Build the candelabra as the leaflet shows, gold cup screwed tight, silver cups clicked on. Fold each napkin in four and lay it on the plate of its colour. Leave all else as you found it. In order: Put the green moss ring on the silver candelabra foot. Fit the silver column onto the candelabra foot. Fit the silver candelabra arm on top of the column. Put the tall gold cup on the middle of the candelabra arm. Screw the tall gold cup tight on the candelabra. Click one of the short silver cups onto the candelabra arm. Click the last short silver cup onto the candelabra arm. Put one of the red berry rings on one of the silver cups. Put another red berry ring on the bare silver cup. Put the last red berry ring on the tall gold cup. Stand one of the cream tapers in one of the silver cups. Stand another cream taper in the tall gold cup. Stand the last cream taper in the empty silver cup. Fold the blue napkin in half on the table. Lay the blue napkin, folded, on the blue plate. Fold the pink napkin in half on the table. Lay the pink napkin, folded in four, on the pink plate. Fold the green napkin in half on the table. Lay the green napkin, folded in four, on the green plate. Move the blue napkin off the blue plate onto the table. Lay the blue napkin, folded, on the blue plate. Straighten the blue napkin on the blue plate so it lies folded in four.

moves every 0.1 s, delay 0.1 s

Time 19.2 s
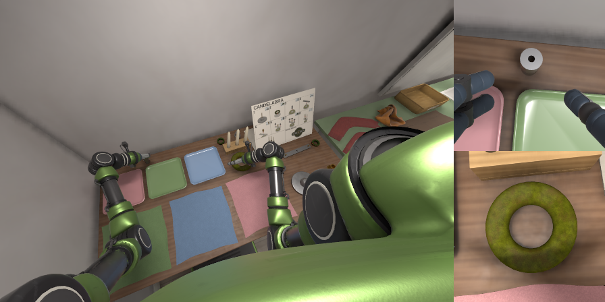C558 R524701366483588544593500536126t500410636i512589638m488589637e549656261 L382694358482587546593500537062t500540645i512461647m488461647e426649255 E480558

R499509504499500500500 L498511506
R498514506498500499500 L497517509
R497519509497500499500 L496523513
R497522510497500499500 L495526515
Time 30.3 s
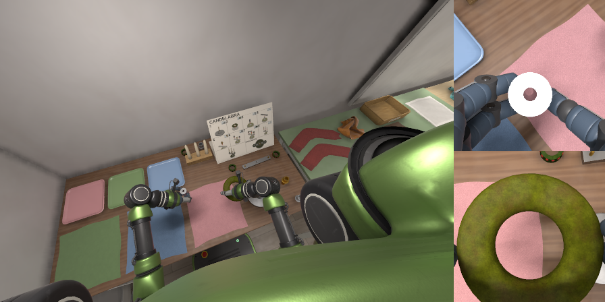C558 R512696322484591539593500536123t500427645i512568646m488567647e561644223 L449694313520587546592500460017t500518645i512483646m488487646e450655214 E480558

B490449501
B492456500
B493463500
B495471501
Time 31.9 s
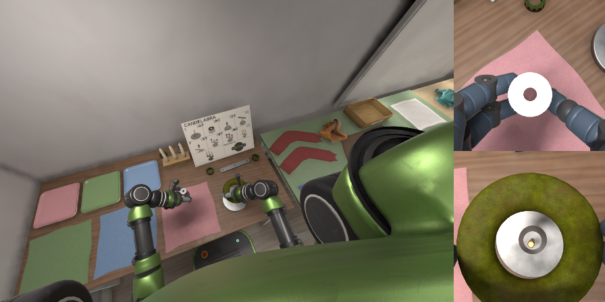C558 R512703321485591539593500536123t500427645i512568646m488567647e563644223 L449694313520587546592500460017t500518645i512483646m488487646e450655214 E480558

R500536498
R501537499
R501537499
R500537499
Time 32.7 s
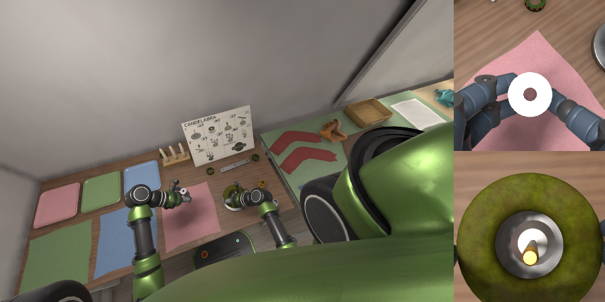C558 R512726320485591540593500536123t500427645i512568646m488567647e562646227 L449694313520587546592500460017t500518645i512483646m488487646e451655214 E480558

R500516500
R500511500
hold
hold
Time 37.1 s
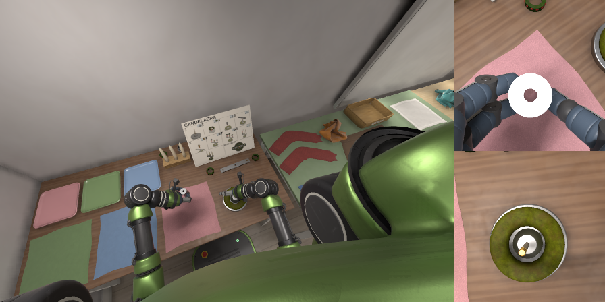C558 R514703324488592538596501528126t500413638i512586639m488586639e561645225 L449694313520587546592500460017t500519645i512483646m488487646e451655214 E480558

R511495519492521502500 L501499499
R513497520492521502500 L505499500
R513498520492522502500 L512500500
R513498520492522502500 L524500502499500501500
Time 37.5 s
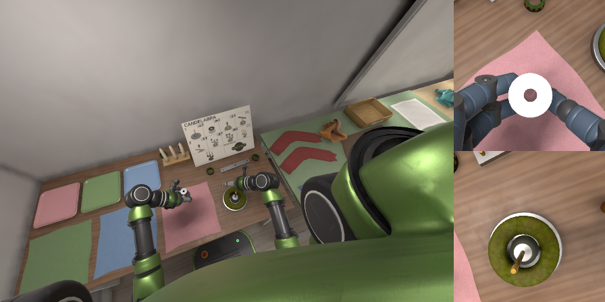C558 R518702330494595531600505504126t500413638i512586639m488586639e558647229 L450694313520587546592500460017t500519645i512483646m488487646e451655214 E480558

R513498521492522502500 L537501503498500502500
R514498521492522502500 L549501504498500502500
R514497521493522502500 L557502504498500502500
R514498521492522502500 L562502505498500502500
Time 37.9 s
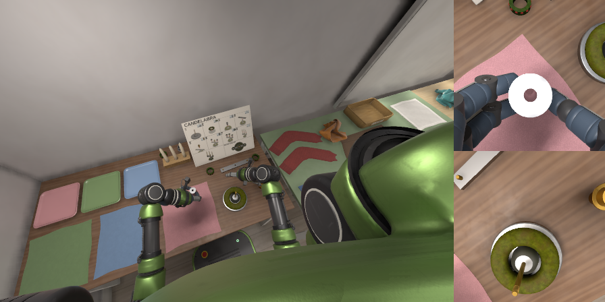C558 R522701337499597523597506479126t500413638i512586639m488586639e554650235 L462694315518588544592501461017t500519645i512483646m488487646e449655212 E480558

R513498520492522502500 L564502505498500502500
R513498521492522502500 L565502505498500502500
R514498521492522502500 L565502505498500501500
R514498521492522502500 L565503505498501501500
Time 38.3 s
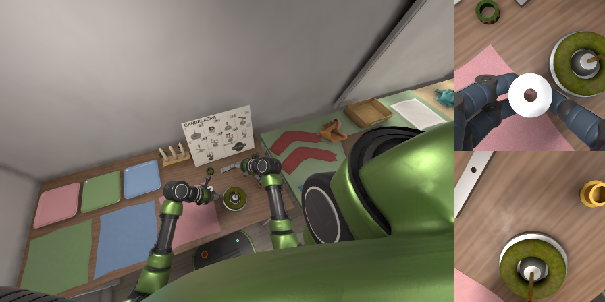C558 R526701344501599514589506455126t500413638i512586639m488586639e552652242 L483696317515590542592503461017t500519645i512483646m488487646e445655215 E480558

R513497521493521502500 L564504505498501501500
R513497520493521502500 L559506504498500501500
R513498518493520502500 L552508503
R510498515494516501500 L539509502
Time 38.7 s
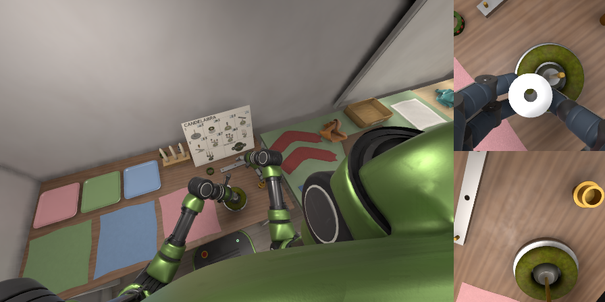C558 R530700351501600505575503434126t500413638i512586639m488586639e550654250 L503698319513591539592504461017t500519645i512483646m488487646e445656224 E480558

R507498510496512501500 L527507501
R504498505 L514504500
L507501499
L502500499
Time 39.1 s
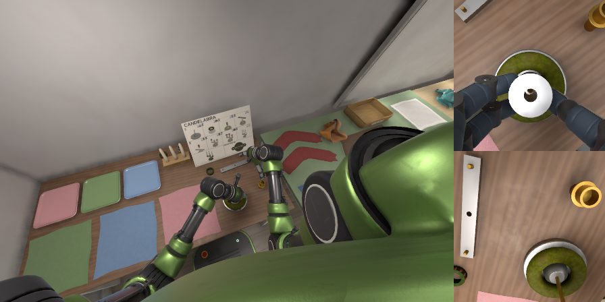C558 R533700354500600500566500425126t500413638i512586639m488586639e549655255 L511700320513591539592504461017t500519645i512483646m488487646e447656229 E480558

hold
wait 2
L499499499
L499500499501500499500
L498500498
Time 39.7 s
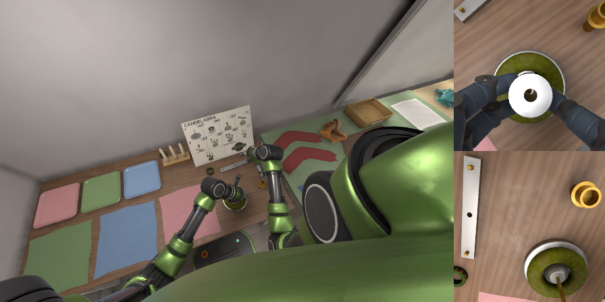C558 R533700354500600500566500425126t500413638i512586639m488586639e549655255 L511700320513591539592503461017t500519645i512483646m488487646e447656229 E480558

L498500498
L498501498501500499500m500508496
L499502499
L500505499
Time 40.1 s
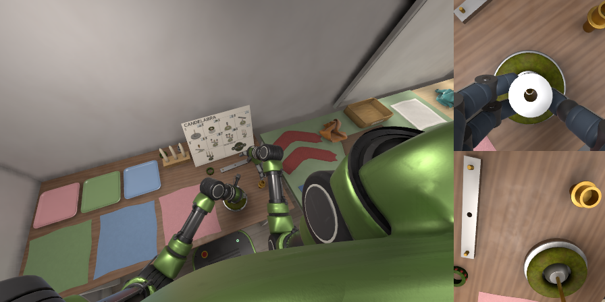C558 R533700354500600500566500425126t500413638i512586639m488586639e549655255 L511701320514591540592503461017t500519645i512483646m488487646e447656229 E480558

L500506499
L500507498
L500508498
L500508498
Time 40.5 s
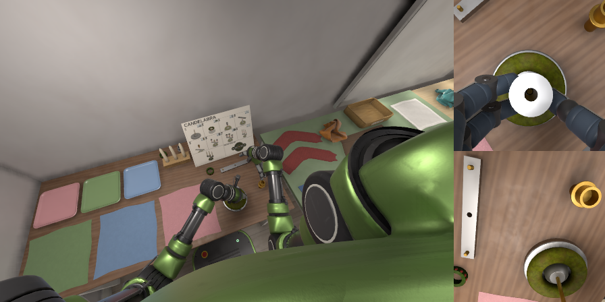C558 R533700354500600500566500425126t500413638i512586639m488586639e549655255 L511703320515590540592502461017t500519645i512483646m488487646e447656228 E480558

L499508499
L499507499
L499505499
L500503499
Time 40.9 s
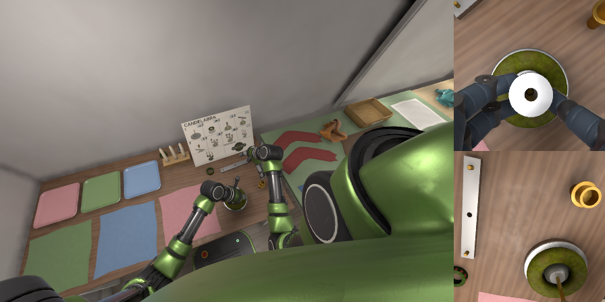C558 R533700354500600500566500425126t500413638i512586639m488586639e549655255 L511706320515590540592502461017t500519645i512483646m488487646e446656228 E480558

hold
hold
hold
L500500499
L500502499
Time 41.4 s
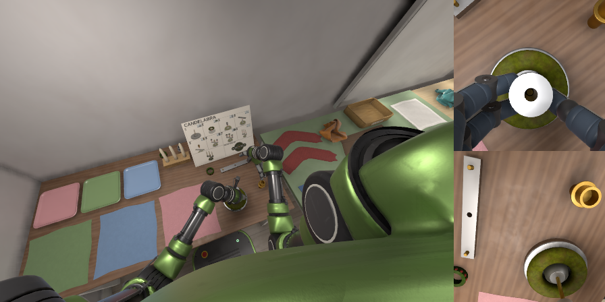C558 R533700354500600500566500425126t500413638i512586639m488586639e549655255 L511707320515590540592502461017t500519645i512483646m488487646e447656228 E480558

L499505499
L499508499
L499511498
L500514498
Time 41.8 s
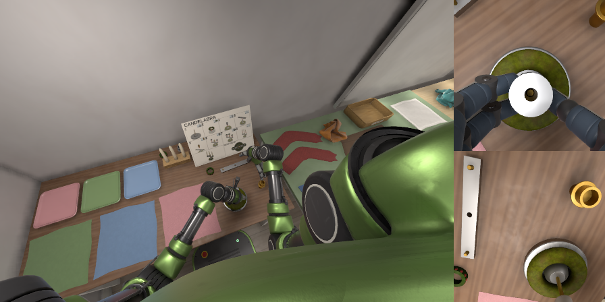C558 R533700354500600500566500425126t500413638i512586639m488586639e549655255 L511708320515590540592502461017t500519645i512483646m488487646e447656228 E480558

L500515498
L500515499
L500515499
L500515499
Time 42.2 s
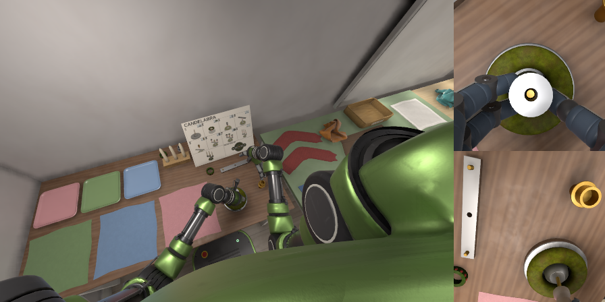C558 R533700354500600500566500425126t500413638i512586639m488586639e549655255 L511713320515590540592503461017t500519645i512483646m488487646e447656228 E480558

L500515499
L499515499
L499514499
L499513499
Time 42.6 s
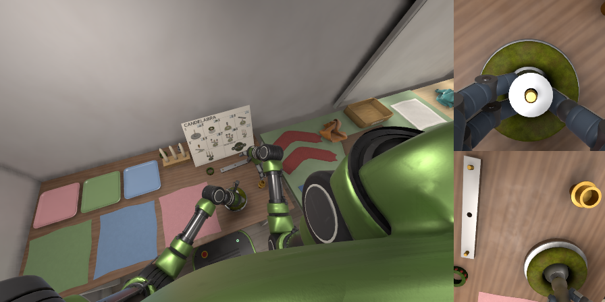C558 R533700354500600500566500425126t500413638i512586639m488586639e549655255 L511719320515590540592502461017t500519645i512483646m488487646e447656229 E480558

L500509499
L500506499
hold
hold
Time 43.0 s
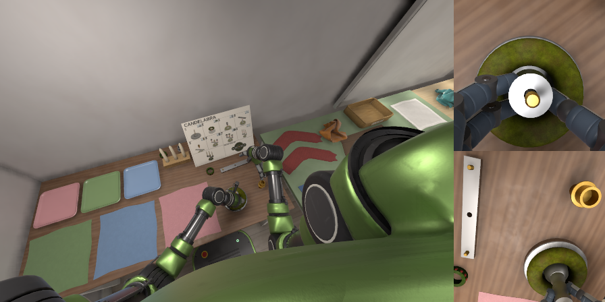C558 R533700354500600500566500425126t500413638i512586639m488586639e549655255 L511722320515590540592502461017t500519645i512483646m488487646e447656229 E480558

hold
L500502499t500491497i500511496m500506498
Lt500497499i500504499m500502500
Lt500501500i500499500m500499500
Lt500502500i500498500m500498500
Lt500503500i500497500m500497500
Lt500504500i500496500m500496500
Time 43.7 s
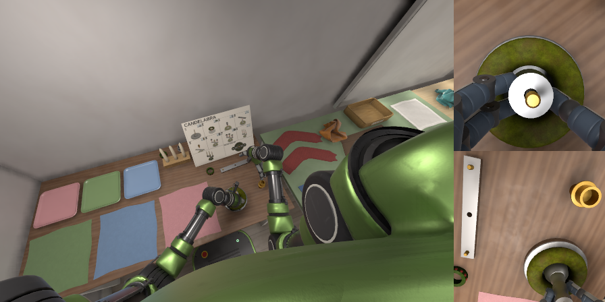C558 R533700354500600500566500425126t500413638i512586639m488586639e549655256 L511723320515590540592502461020t500521645i512482646m488486646e447656230 E480558

Lt500513500i500488500m500484500
Lt500515500i500484500m500481500
Lt500511500
Lt500506500m500491500
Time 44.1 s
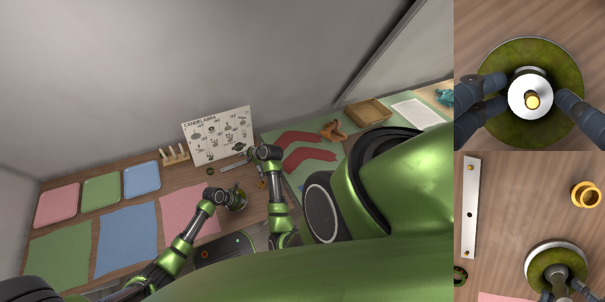C558 R533700354500600500566500425126t500413638i512586639m488586639e549655256 L511723320515590540592502461041t500531645i512472647m488474646e447656229 E480558

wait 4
Ri500500501m500499500
Rt500503502i500497502m500497502
Rt500508505i500492505m500492505
Rt500511507i500489507m500490507
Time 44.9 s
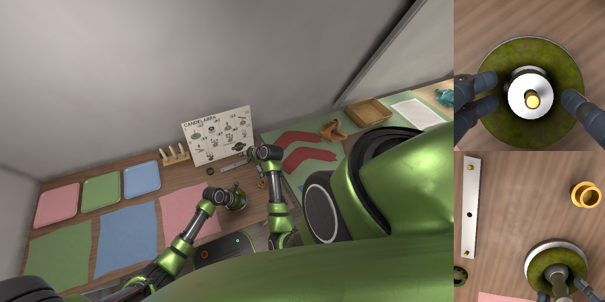C558 R533700354500600500566500425126t500414639i512585640m488584640e549655256 L511723320515590540592502461055t500537645i512464646m488465646e447656230 E480558

Rt500509506i500490506m500491506
Rm500494503
hold
hold
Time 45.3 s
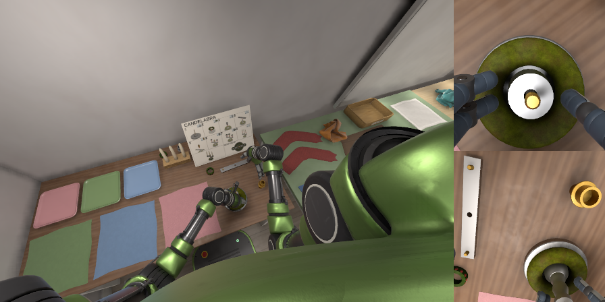C558 R533700354500600500566500425126t500424646i512574647m488574647e549655256 L511723320515590540592502461055t500537645i512464646m488465646e447656230 E480558

hold
R499500500t500509500i500491500m500492500 L499495496
R498501501500501500500t500512500i500488500m500488500 L498489494
R497503502500502500500i500489500m500488500 L496478489
R495505504t500510499i500490499m500489499 L493468486
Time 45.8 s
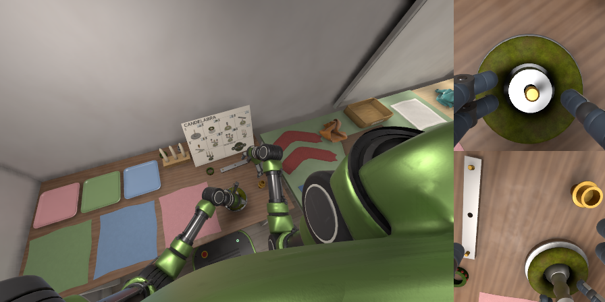C558 R532700355500600500565500424114t500434646i512564647m488565647e549655256 L511721319515590540592502461055t500537645i512464646m488465646e447656229 E480558

R493507506500503500500t500511500i500489500m500489500 L487460485
R491509508500504499500t500511500i500489500m500488500 L482458488500498500500
R489511510499505499500t500512500i500488500m500487500 L482467493498493500500
R488513511499505499500t500511500i500488500m500488500 L485480498495487499500
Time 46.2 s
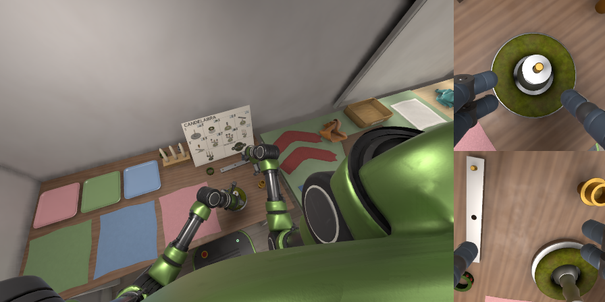C558 R530703357500600499563499422089t500446646i512552647m488552647e550656258 L507709315514590540592502462055t500537645i512464646m488465646e444656223 E480558

R487514512500505500500t500511500i500488500m500488500 L488490501494482498500
R487514512500505500500t500511500i500489500m500495500 L490494504494480498500
R487513512500505500500t500505500i500495500m500495500 L489495505494479498500
R487513512500505500500t500505500i500496500m500495500 L487496506494479498500
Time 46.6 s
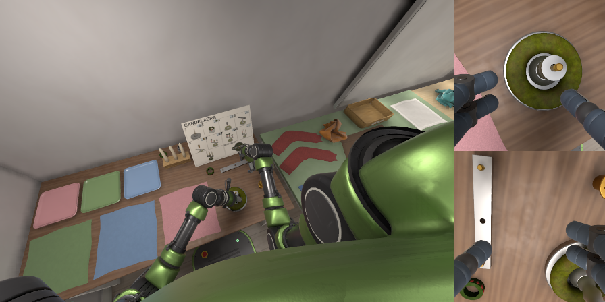C558 R527707361501600498559498419066t500458646i512540647m488540647e550656262 L503705315510592537597499477055t500537645i512464646m488465646e443656221 E480558

R487513512500505500500m500497500 L485496507494479498500
R487513512500505500500t500508499i500494500m500494500 L484497508494480498500
R487514512500505500500t500503500i500498500m500498500 L483496509494480497500
R488514512500506500500t500501500m500499500 L483496509494480497500
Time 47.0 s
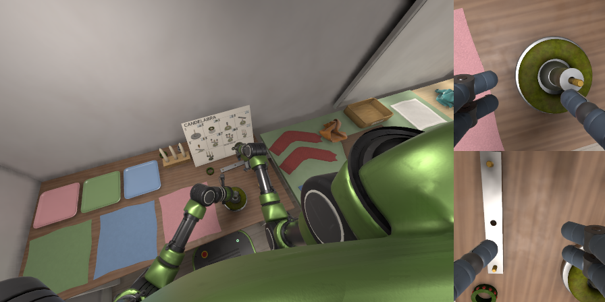C558 R522712365501600498553498415054t500464645i512535647m488536647e549656267 L498704318503595531600495504055t500537645i512464646m488465646e443656221 E480558

R487514512500506500500t500498500i500501500 L483496509493479498500
R488513512500506499500i500501500 L483496509493479498500
R488513511500506499500 L483496509494479498500
R489514510499507500500 L483497509494480498500
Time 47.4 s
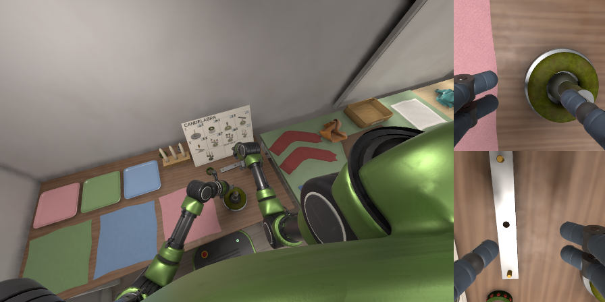C558 R518717369501600497547497412054t500464645i512535647m488535647e548656271 L492703321500597524596493527055t500537645i512464646m488465646e444656222 E480558

R490515510500506500500 L483497509494480498500
R491517509500504500500 L483497509494480498500
R492518508 L483496509494479498500
R494520506 L482496509494479498500
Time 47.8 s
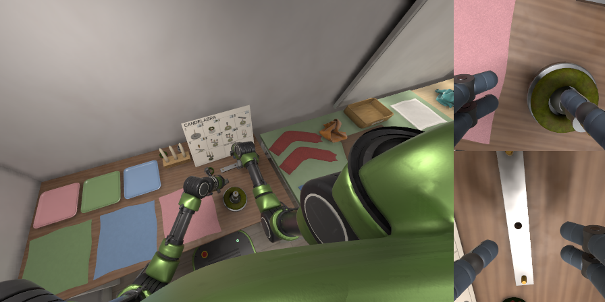C558 R515722372501600496542496409055t500463645i512535647m488535647e546655276 L487702323498598518588493546055t500537645i512464646m488465646e445656224 E480558

R495520504 L482496508494480498500
R497521502 L482496508493480498500
R498521501 L483496509493480498500
R499519500 L483496509494480498500
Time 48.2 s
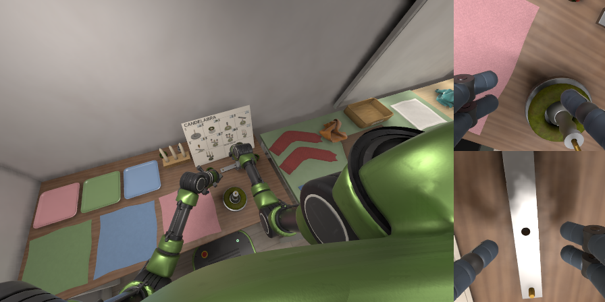C558 R513730374502600496542496409055t500463645i512535647m488535647e545655279 L480701326498600508573496568055t500537645i512464646m488465646e446656226 E480558

R499516500 L484497508494481498500
R500513500 L486497507495483498500
R500510499 L489497505496487499500
R500506499 L492498503497491500500
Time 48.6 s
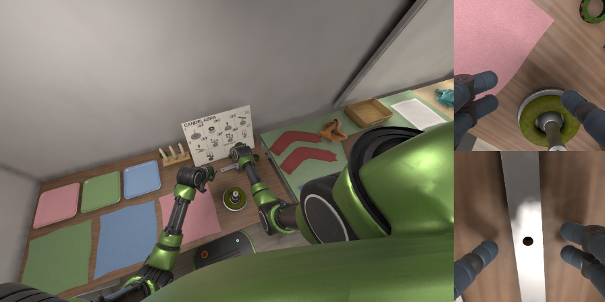C558 R513735375501600496542496409055t500463645i512535647m488535647e544655281 L475700329500600502557499582055t500537645i512464646m488465646e447656230 E480558

R500503499 L496499501499495500500
L498499500
hold
hold
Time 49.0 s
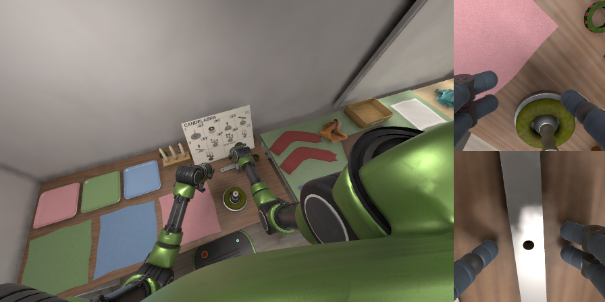C558 R513737375501600496542496409055t500463645i512535647m488535647e544655282 L474700330500600500552500585055t500537645i512464646m488465646e447656231 E480558

hold
R500500499
R500501499
R500502499
R500502499
R500502499
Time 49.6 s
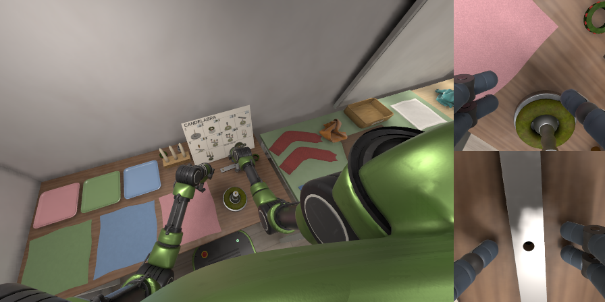C558 R513737375501600497542496409055t500463645i512535647m488535647e544655282 L474700330500600500552500585055t500537645i512464646m488465646e447656231 E480558

hold
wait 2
Rt500505500i500495500m500495500
hold
Ri500495500m500495500
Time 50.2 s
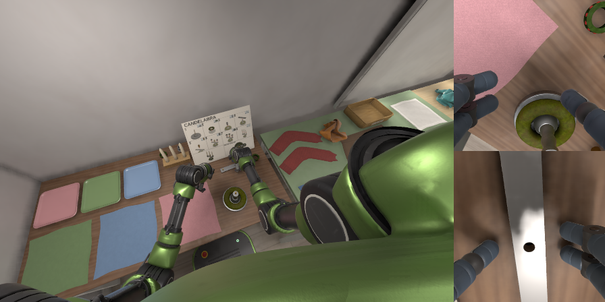C558 R513737375501600497542497409054t500464645i512535647m488535647e544655282 L474700330500600500552500585055t500537645i512464646m488465646e447656231 E480558

Rt500505500i500495500m500495500
Rt500505500i500495500m500495500
Ri500494500m500495500
Rt500505500i500494500m500495500
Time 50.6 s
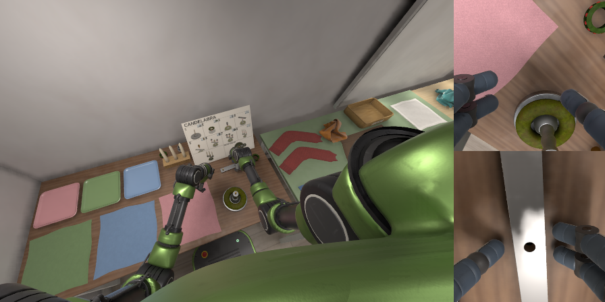C558 R513737375501600497542497409041t500470645i512528647m488528647e544655282 L474700330500600500552500585055t500537645i512464646m488465646e447656231 E480558

Rt500505500i500495500m500495500
Rt500505500i500494500m500495500
Rt500505500i500494500m500495500
Rt500505500i500494500m500495500
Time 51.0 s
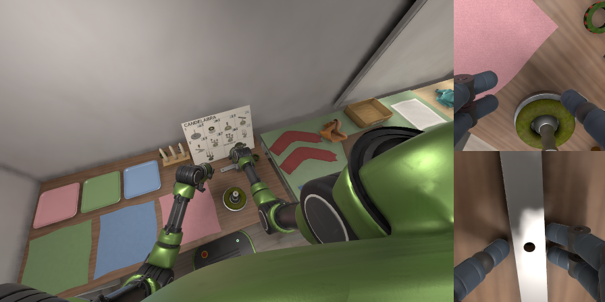C558 R513737375501600497542497409031t500474645i512521647m488522647e544655282 L474700330500600500552500585055t500537645i512464646m488465646e447656231 E480558

Rt500505500i500499500m500495500
Rt500505500m500495500
Rt500503499i500495498m500497499
Rt500510496i500488496m500492497
Rt500517493i500483494m500486494
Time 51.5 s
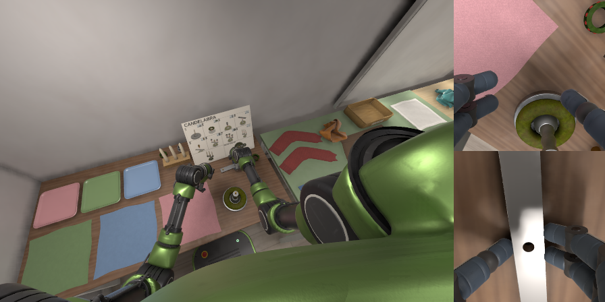C558 R513737375501600497542497409025t500478645i512520647m488519647e544655282 L474700330500600500552500585055t500537645i512464646m488465646e447656231 E480558

Rt500518493i500483494m500485494
Rt500518493
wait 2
R500497499
R500493499
R500486499
R499478500
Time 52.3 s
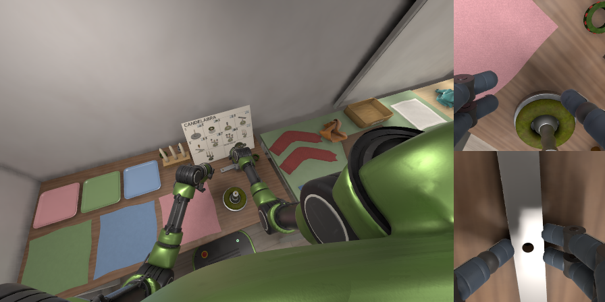C558 R513737374502600496542496409022t500479644i512518647m488518646e544655282 L474700330500600500552500585055t500537645i512464646m488465646e447656231 E480558

R499469499
R499461496
R500457489500499500500
R499457480500497500500
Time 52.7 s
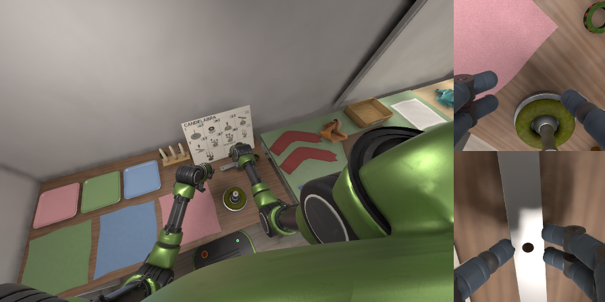C558 R513729374501600497542496409022t500479644i512518647m488518646e545655279 L474700330500600500552500585055t500537645i512464646m488465646e447656231 E480558

R499462469500492500500
R499467462500487500500
R499472457500485500500
R499475455500485500500
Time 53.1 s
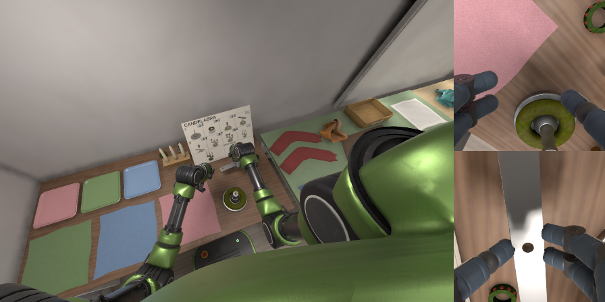C558 R513717366502600497548497412022t500479644i512518647m488518646e548656270 L474700330500600500552500585055t500537645i512464646m488465646e447656231 E480558

R498476454499485500500
R498477453499486500500
R498477453499486500500
R499478453500486500500
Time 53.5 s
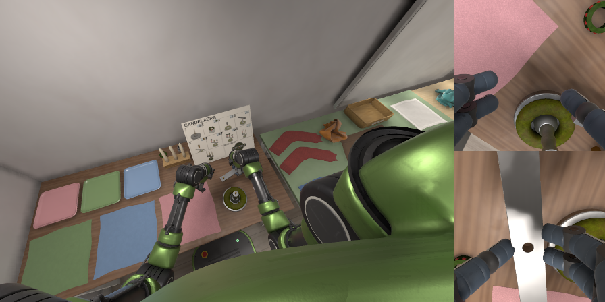C558 R512709352502600497562496422022t500479644i512518647m488518646e552656258 L474700330500600500552500585055t500537645i512464646m488465646e447656231 E480558

R499480454500486500500
R499484455500488500500
R499491457499491500500
R498498458
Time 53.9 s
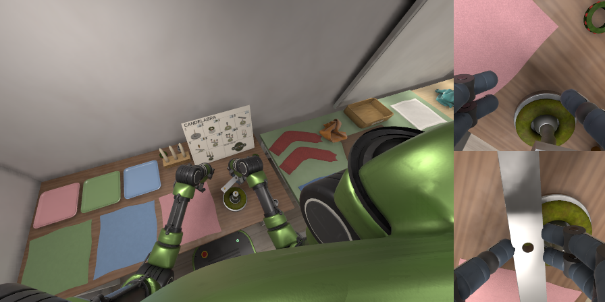C558 R512703337503600498573497432022t500479644i512518647m488518646e557653247 L474700330500600500552500585055t500537645i512464646m488465646e447656231 E480558

R498503463
R499505469
R499504478
R500503485
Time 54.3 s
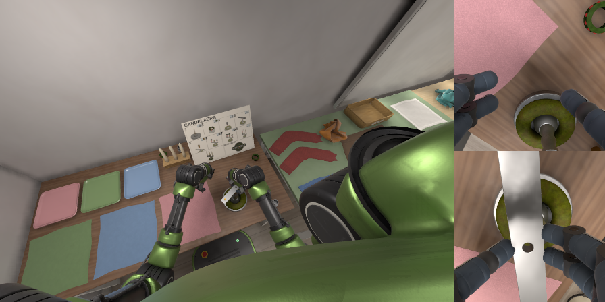C558 R512703325503600497576496436022t500479644i512518647m488518646e564650238 L474700330500600500552500585055t500537645i512464646m488465646e447656231 E480558

hold
R500500495
hold
hold
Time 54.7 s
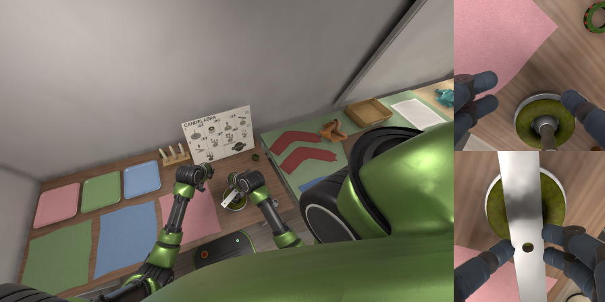C558 R512705321503600497576496436022t500479644i512518647m488518646e566649236 L473700330500600500552500585055t500537645i512464646m488465646e447656231 E480558

hold
R500499499
R500500499
R500502499
R500504499
R500506499
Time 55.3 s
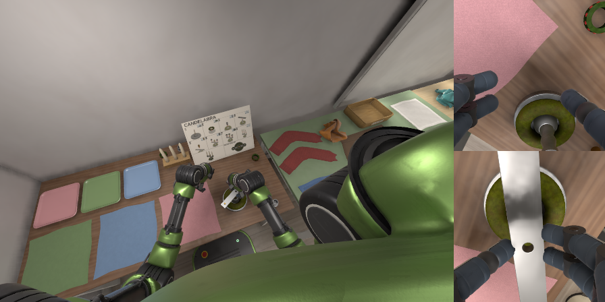C558 R512705321503600497576496436022t500479644i512518647m488518646e566649236 L473700330500600500552500585055t500537645i512464646m488465646e447656231 E480558

R500507499
R500507499
R500507499
R499507499
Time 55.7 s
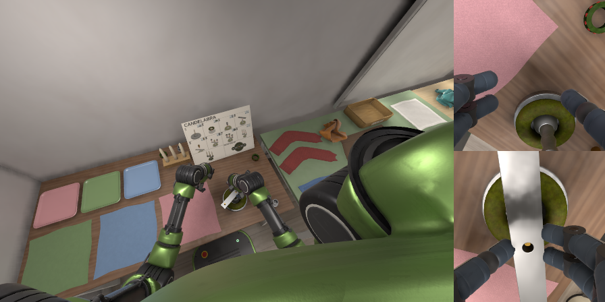C558 R512708321503600497576496436022t500479644i512518647m488518646e566649236 L474700330500600500552500585055t500537645i512464646m488465646e447656231 E480558

R499507499
R500507499
R500506499
R500504499
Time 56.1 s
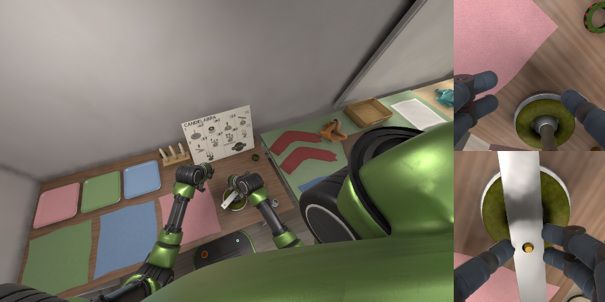C558 R512711321503600497576496436022t500479644i512518647m488518646e566649236 L474700330500600500552500585055t500537645i512464646m488465646e447656231 E480558

R500503499
hold
hold
hold
